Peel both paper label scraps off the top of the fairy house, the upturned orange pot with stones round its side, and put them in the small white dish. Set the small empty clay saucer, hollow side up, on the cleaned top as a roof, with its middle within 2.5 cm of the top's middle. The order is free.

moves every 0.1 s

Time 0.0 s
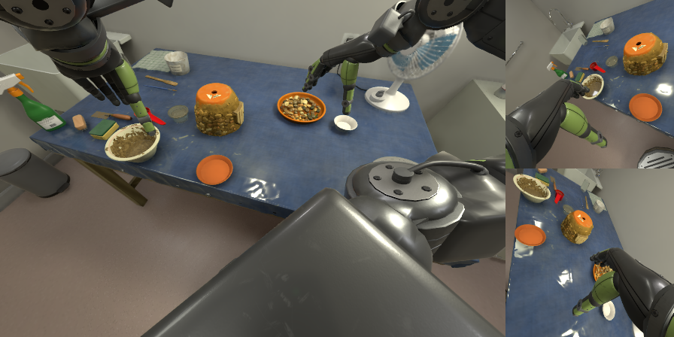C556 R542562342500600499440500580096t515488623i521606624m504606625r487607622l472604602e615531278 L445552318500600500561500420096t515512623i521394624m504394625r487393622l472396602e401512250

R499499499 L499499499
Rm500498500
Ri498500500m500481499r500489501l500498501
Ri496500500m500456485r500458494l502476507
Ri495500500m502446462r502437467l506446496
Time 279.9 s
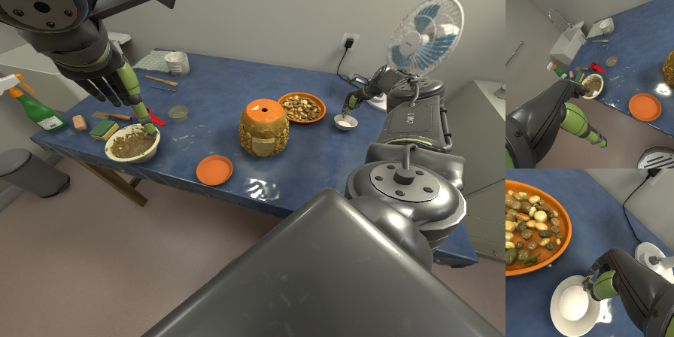C556 R604631416483597485514517598000t516537623i516558623m507544569r491540561l479540555e586560330 L446552318500600500561500420096t515512623i521394624m504394625r487393622l472396602e401512250

hold
Ri501499500
hold
hold
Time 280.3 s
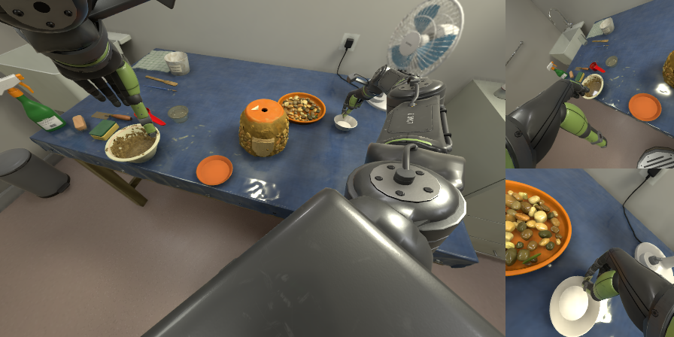C556 R604631416483597485514517598000t516537623i517556624m507544569r491540561l479540555e586560330 L446552318500600500561500420096t515512623i521394624m504394625r487393622l472396602e401512250

Rt500499500
Rt500494501i499506501m500500503r500500502l500500502
Rt499493501i498508501m500500504r500500503
Rt499493501i498507501m500500502r500501503l500499502
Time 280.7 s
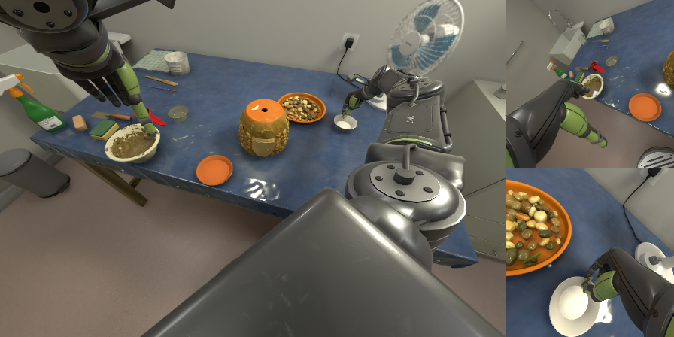C556 R604631416483597485514517598005t516532623i517561625m507544571r491540563l479539557e586560330 L446552318500600500561500420096t515512623i521394624m504394625r487393622l472396602e400512250

Ri499504501m500500502r500500502l500500502
Rt500497501r499500502
Ri499502500m500500502l500500502
hold
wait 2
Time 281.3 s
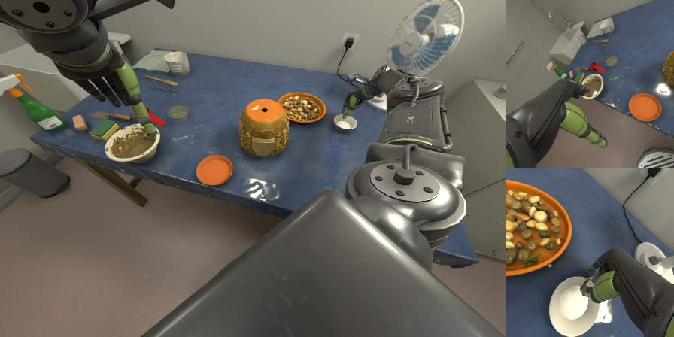C556 R604631416483597485514517598013t515527624i515566625m507544574r490540566l478539560e586560330 L446552318500600500561500420096t515512623i521394624m504394625r487393622l472396602e400512250

R498491498503500498500
R496484499506500497500
R496480501508500496500
R497482505508499495500
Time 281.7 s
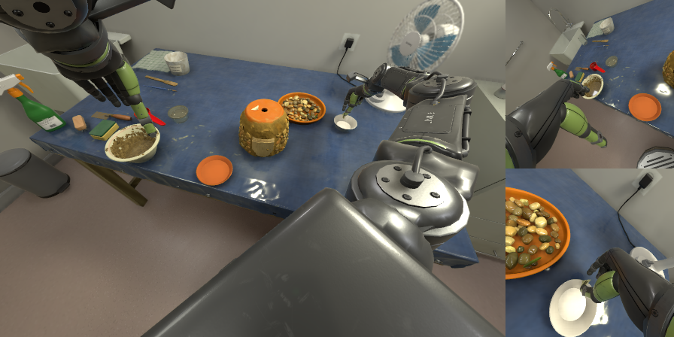C556 R604626417488599492514510598013t515527624i515566625m507544574r490540566l478539560e593555325 L446552317500600500561500420096t515512623i521394624m504394625r487393622l472396602e400512250

R497487509508499494500
R497493511506500495500
R498499509504500497500
R499502506
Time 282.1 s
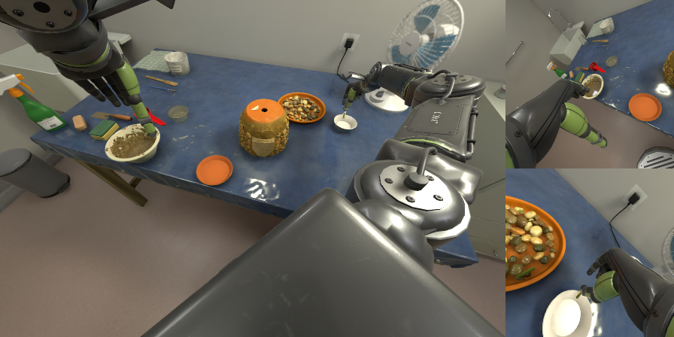C556 R603624422494600501514500599013t515527624i515566625m507544574r490540566l478539560e594554325 L446552318500600500561500420096t515512623i521394624m504394625r487393622l472396602e400512250

R500501502
R500499499
hold
hold
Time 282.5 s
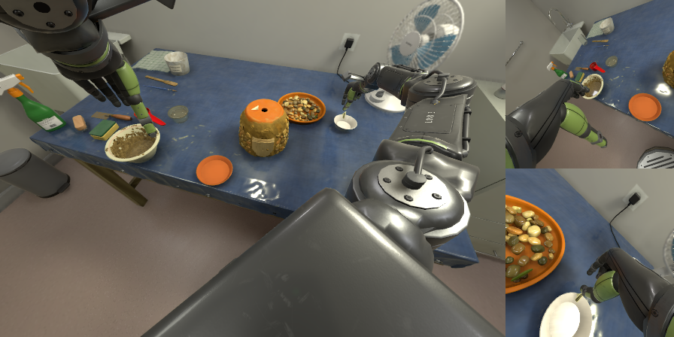C556 R604625423495600501514500599013t515527624i515566625m507544574r490540566l478539560e592555326 L446552318500600500561500420096t515512623i521394624m504394625r487393622l472396602e400512250

R500501497
R502504496
R502505495
R502503495
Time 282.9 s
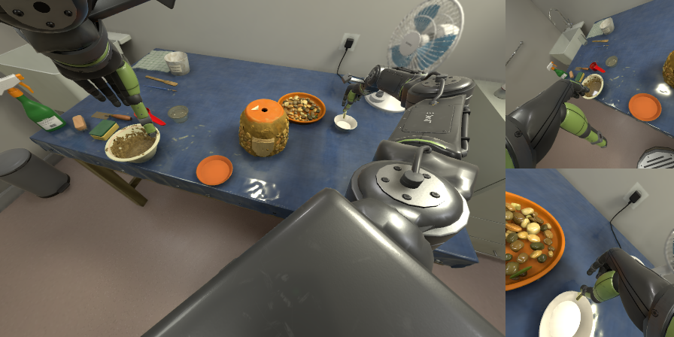C556 R604627422495600501514500599013t515527624i515566625m507544574r490540566l478539560e592555326 L446552318500600500561500420096t515512623i521394624m504394625r487393622l472396602e400512250

R502502495
R501502496
hold
R499499497
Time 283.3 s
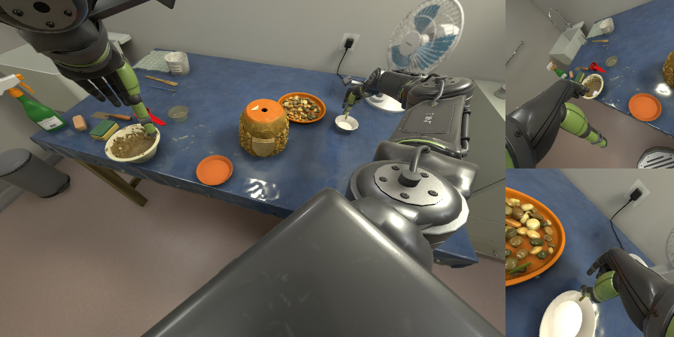C556 R605628421495600501514500599013t515527624i515566625m507544574r490540566l478539560e593556326 L446552318500600500561500420096t515512623i521394624m504394625r487393622l472396602e400512250

hold
hold
R497492500
R495487501
